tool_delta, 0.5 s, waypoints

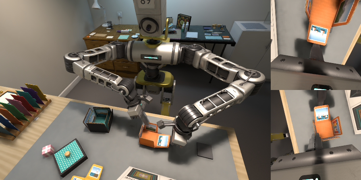R 17 552 364, 40 88 -27, -30 -15 -94, 1. L 129 588 278, -16 99 5, 29 0 96, 0. Base. Camera 634, -5 68 73, 100 7 0

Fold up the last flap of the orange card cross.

R501500501500501500499 L549501477500501500500 B500500500
